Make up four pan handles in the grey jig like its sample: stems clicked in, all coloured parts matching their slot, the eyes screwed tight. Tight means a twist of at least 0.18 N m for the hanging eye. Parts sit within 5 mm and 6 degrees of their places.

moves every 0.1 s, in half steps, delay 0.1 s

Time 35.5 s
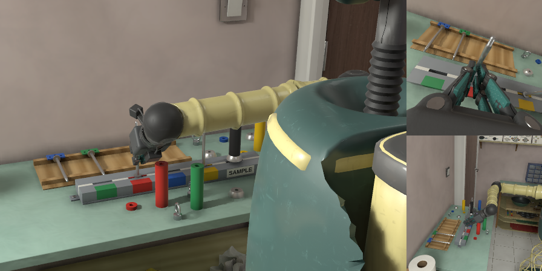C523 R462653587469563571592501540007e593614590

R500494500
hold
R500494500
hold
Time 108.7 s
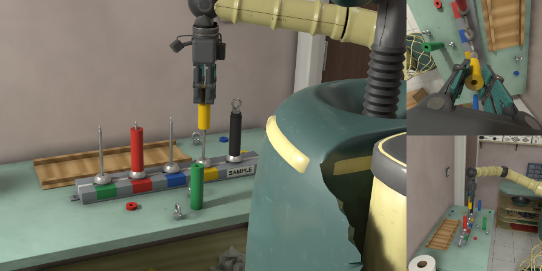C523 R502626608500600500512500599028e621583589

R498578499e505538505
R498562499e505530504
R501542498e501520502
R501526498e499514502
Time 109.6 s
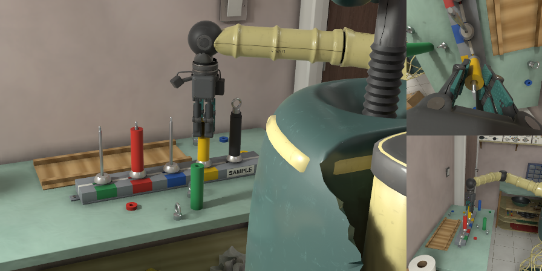C523 R502644608499600500512500599028e622591590

hold
R499500498500500500500
hold
hold
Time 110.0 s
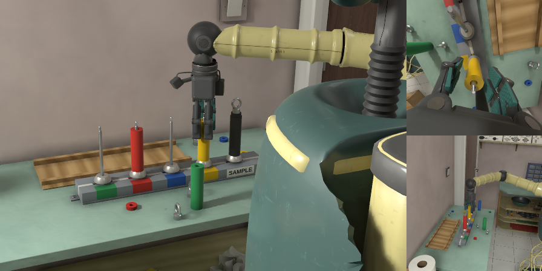C523 R502644608500600500511500599056e622591590

R500500500
R500484500
R500456500
R500428500
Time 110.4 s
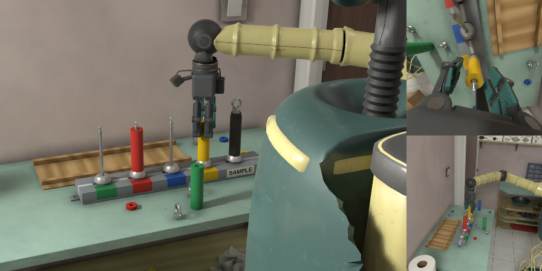C523 R502638608499600500511500599056e622589589

R500408500
R513404504e508460492
R535410508e527468491
R563432513e551476489
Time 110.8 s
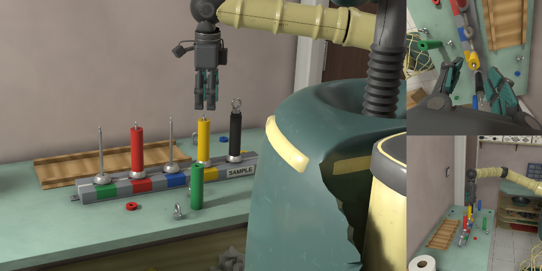C523 R508618609499600501511500599056e624580588

R583462516e572490487
R592492519e583506485
R597512523e590516483
R596524520e586522482
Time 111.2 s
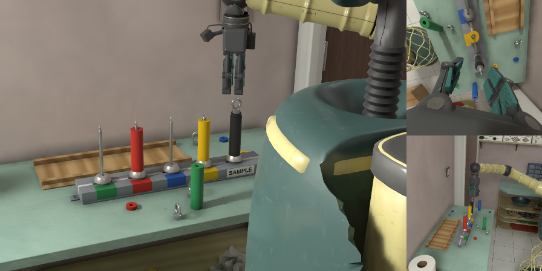C523 R529617613499600501511499599056e642580584

R594532520
R594536520
R594538520
R595538518500502500500
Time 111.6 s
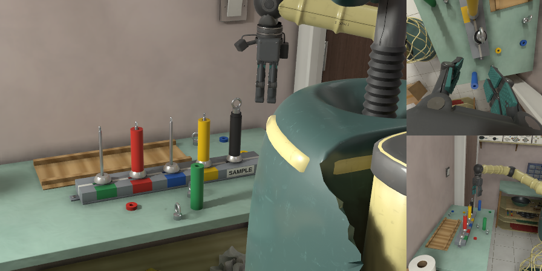C523 R547624617499600501511499599056e660586578

R592540519e575530469
R585546517e566534470
R572554516e557532472
R551558510
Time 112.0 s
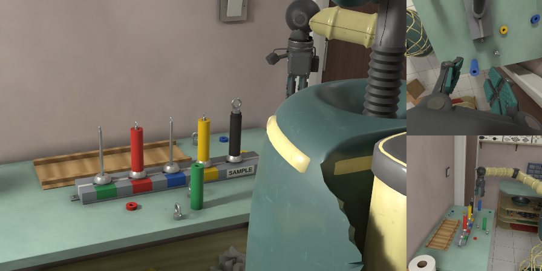C523 R566634621499600501512499599056e676592571

R522556502
R502540501
R496518499
hold
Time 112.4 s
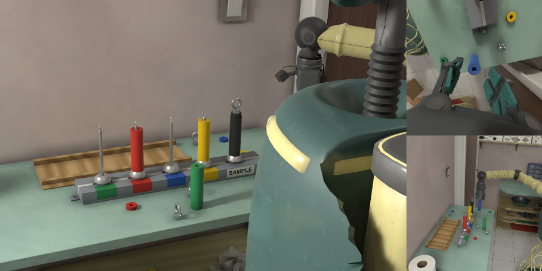C523 R568644622499600501512499599056e678595570

hold
hold
R498518499
R498536499
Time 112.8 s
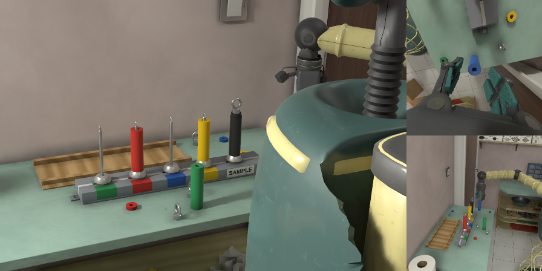C523 R568646621499600501512499599056e678596570

R500544500
R500540500
R499536498
R499532498
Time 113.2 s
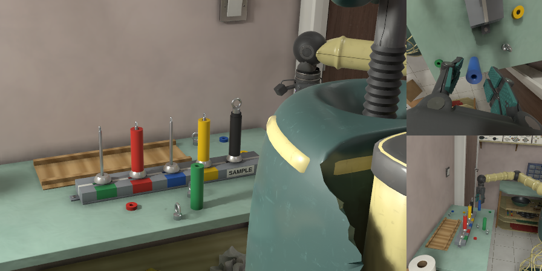C523 R568655621499600501512499599056e678598570

R498518499e502516501
R500504500e498510501
hold
R501498498
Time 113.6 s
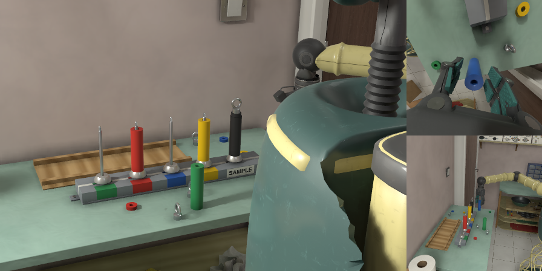C523 R568656622499600501512499599056e678600570

R501498498500500500460
R501500498500500500460
R498500499500500500460
R498500499500500500460
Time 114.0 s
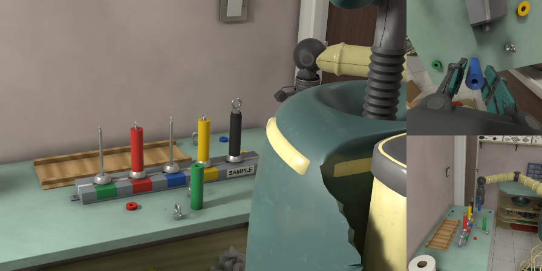C523 R569656621499600501512499599028e679600570

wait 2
R499496498
R491472493
R481444486
R458436466
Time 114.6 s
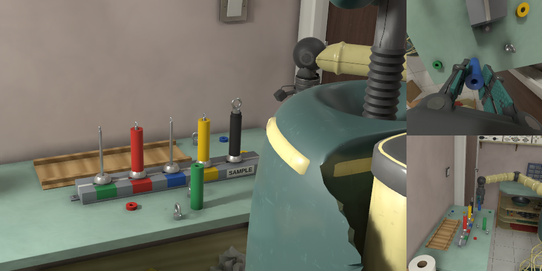C523 R568653621499600501512500599028e678598571

R436442447
R423448441e451480526
R418452442e442484530
R415456446
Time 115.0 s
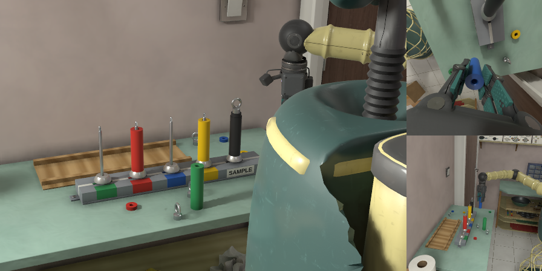C523 R553640610499600501512499599028e668593576

R414454449
R411452453
R410452459e420474526
R405452468
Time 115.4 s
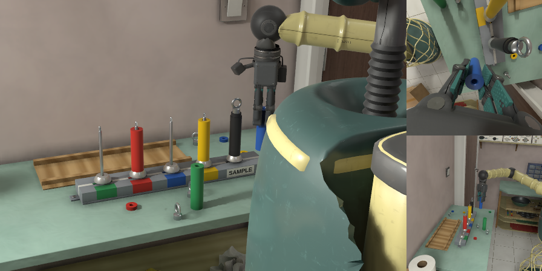C523 R532629598500600501512499599028e651586582

R403452475
R403452484
R403454492e405472513
R401454504e402476510
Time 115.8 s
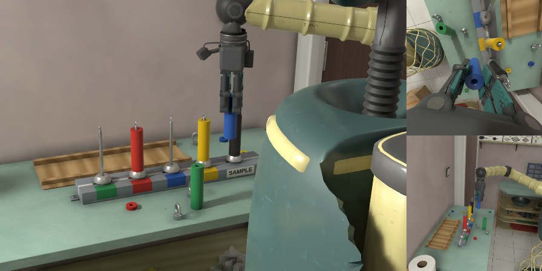C523 R513620595500600500512500599028e630579586

R401458512e401476506
R401460514e402474500
R406464511e405478497
R423480510
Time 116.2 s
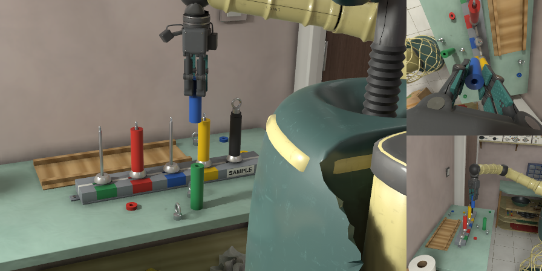C523 R491611597500600500512500599028e608573587

R444494509
R471500507
hold
hold
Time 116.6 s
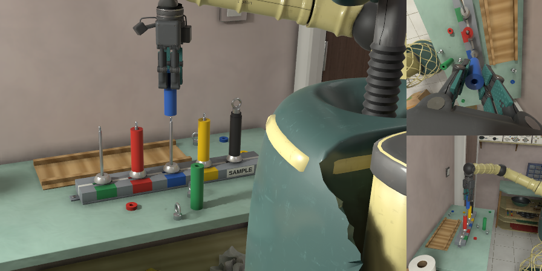C523 R481609599499600500512500599028e600573587

hold
hold
hold
R502500499
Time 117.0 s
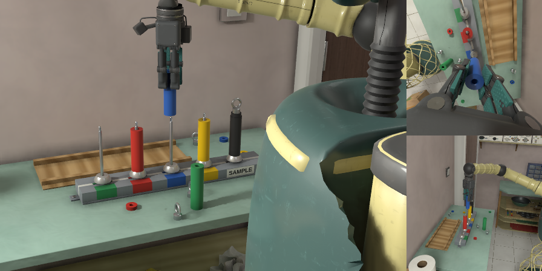C523 R481609599499600500512500599028e600573587

R504500499
hold
hold
hold
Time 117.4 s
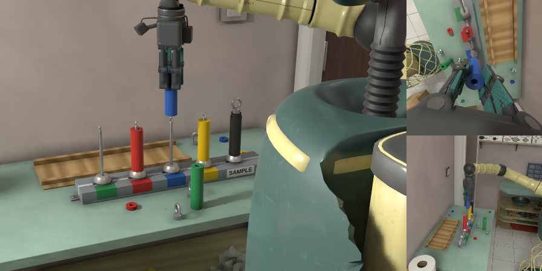C523 R482609599499600500512500599028e601573587

R500512500
R502526501500498500500
R502536501
R500540500
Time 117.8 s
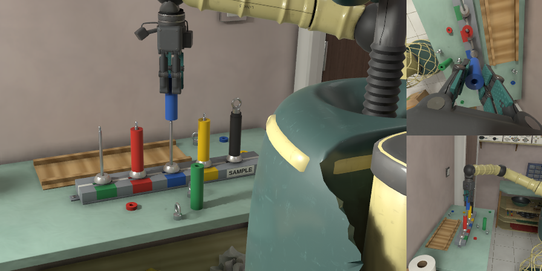C523 R482614599499600500511500599028e602575587

R498556499
R498572499e502540509
R500582500e504546509
R501582498e506544508
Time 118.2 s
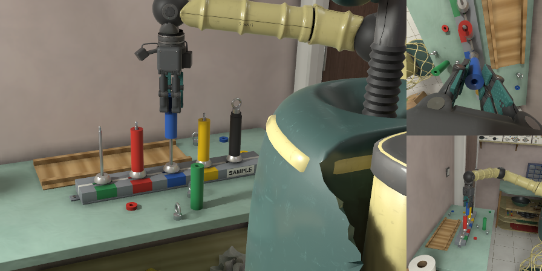C523 R482629599499600500511500599028e602583589

R501570498
R500558500
R500540500
R500524500
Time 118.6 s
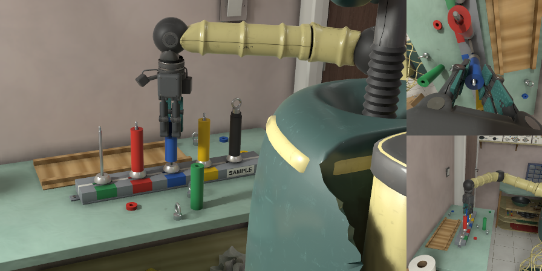C523 R482643599499600500511500599028e603589590

R500510500
hold
hold
R501502498500500500527
hold
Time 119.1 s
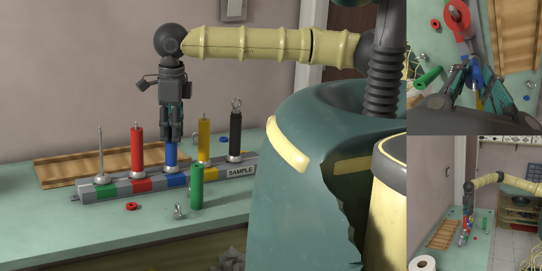C523 R482644599499600500511500599028e603589590

hold
hold
hold
hold
R500484500
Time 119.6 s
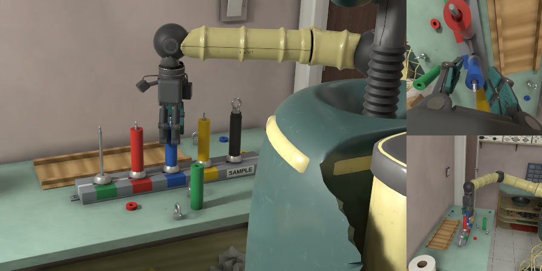C523 R482644599499600500511500599055e603590590

R500456500
R501430496
R505414491e502462494
R514422471e512466495
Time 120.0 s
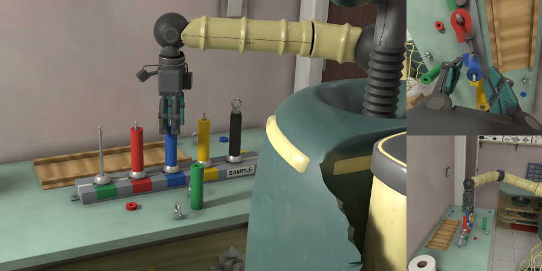C523 R482633599499600500511500599055e603583589

R530446442e530474496
R543474419e542484497
R545494411e540492498
R543514412e537500500
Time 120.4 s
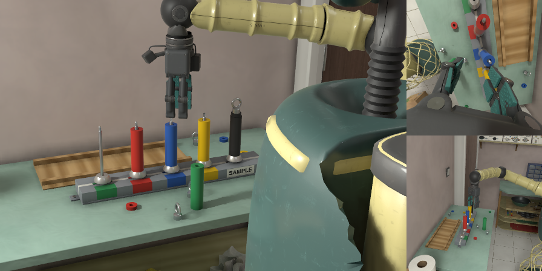C523 R489623585499600501511499599055e611579588

R542530414e533508501
R538550430e526522503
R525572453498502499500
R513578477
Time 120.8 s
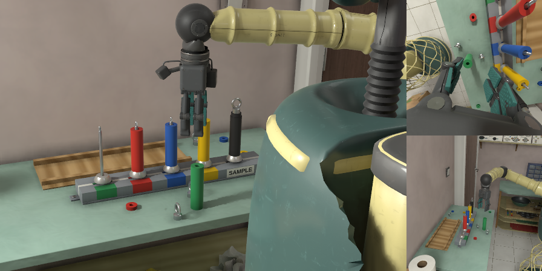C523 R498631568499600501511499599055e618583589

R503566490
R501544496
R501518498
hold
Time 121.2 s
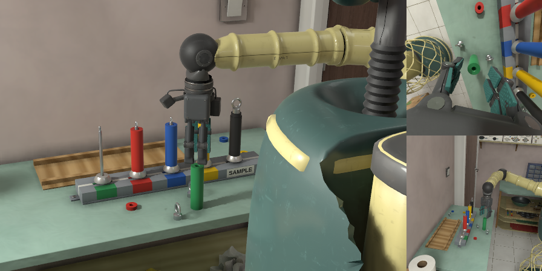C523 R499643567499600500512500599055e618587589

hold
R498500499
hold
R496502499
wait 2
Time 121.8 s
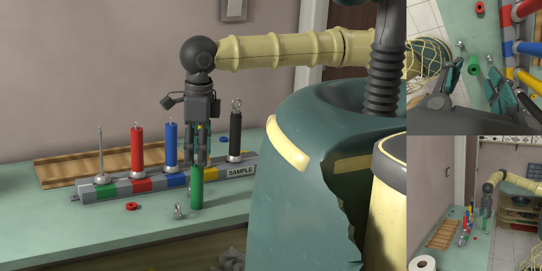C523 R498644567499600500512500599055e617587590

R502498501
hold
R500502500
R501518498e498516501
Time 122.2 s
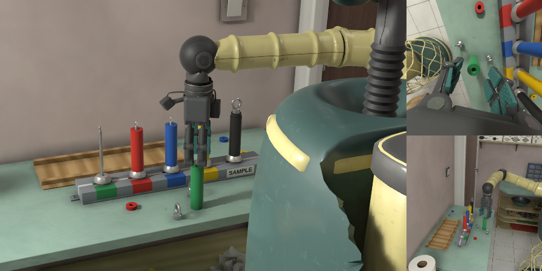C523 R498644567499600500512500599055e618587590

R501534498
R500542500
R500540500
R501536498
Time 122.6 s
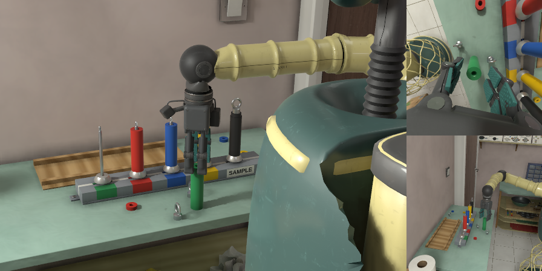C523 R499652567499600500512500599055e618592590

R501532498
R500520500
hold
hold
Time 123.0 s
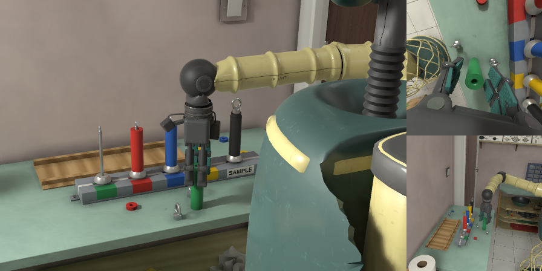C523 R499657567499600500512500599055e618594590

hold
R500498500500500500460
R500500500500500500460
R501500498500500500460
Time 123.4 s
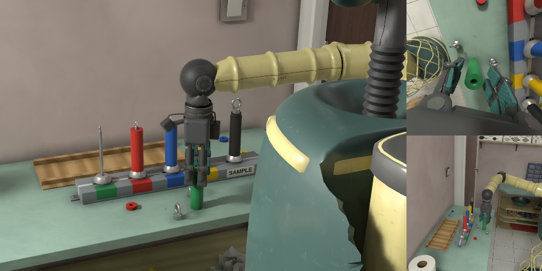C523 R499656567499600500512500599028e618594590

R499500498500500500468
R498494499
R500468500e502490499
R498438499e497476497
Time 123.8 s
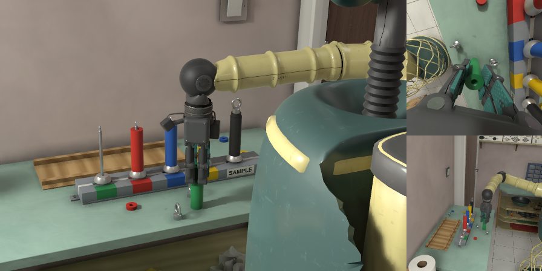C523 R499652567499600500512500599028e618592590

R489416501e489458495
R474406505e472454495
R449412511
R429424518
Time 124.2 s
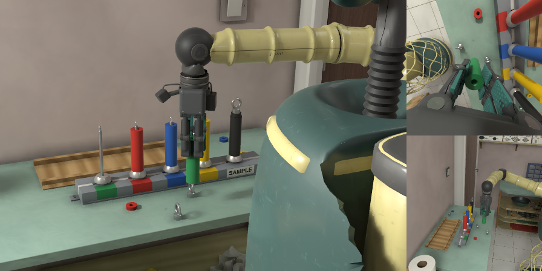C523 R493635568499600500512500599028e612583589

R416436520
R409442523
R407448522e411476486
R405452522e409482483
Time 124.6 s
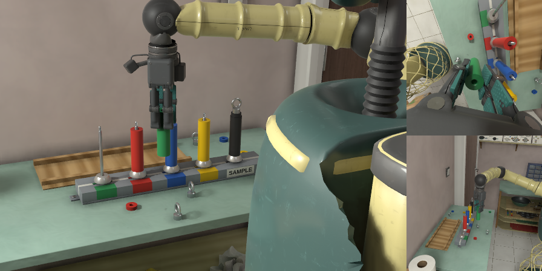C523 R474621573499600500512501599028e593576587

R404454524
R403456521
R403460521
R409466521
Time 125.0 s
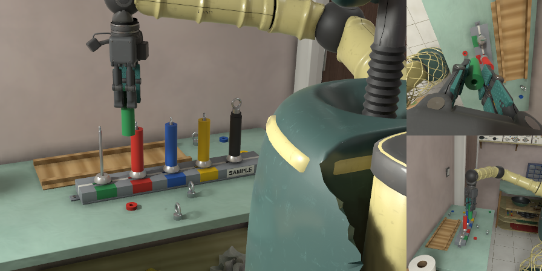C523 R452612578500600499512501599028e572571581

R424478519
R444492514
R471498509
hold
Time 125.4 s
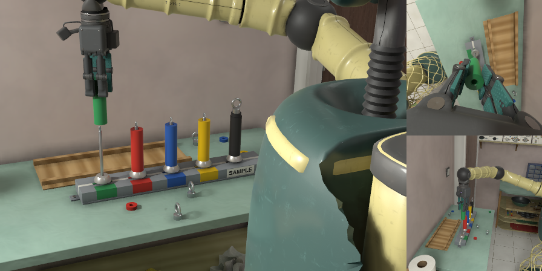C523 R440609581500600500512500599028e560570576

hold
hold
hold
hold
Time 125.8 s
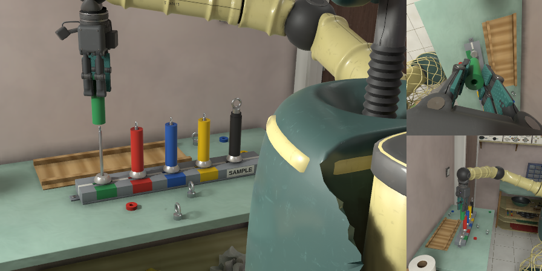C523 R440609581499600500512500599028e560570577

R502500501
R504500501
hold
hold
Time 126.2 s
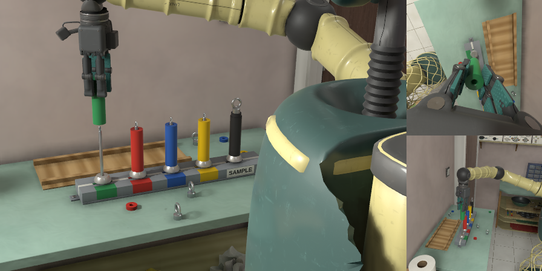C523 R440609582499600500512500599028e560570577

hold
R501512498
R500526500501498498500
R500534500
R500540500
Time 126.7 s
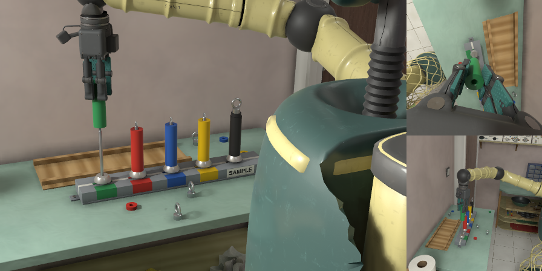C523 R440613582500600501511500599028e560572577

R500554500e503536511
R500570500
R500584500
R501584498
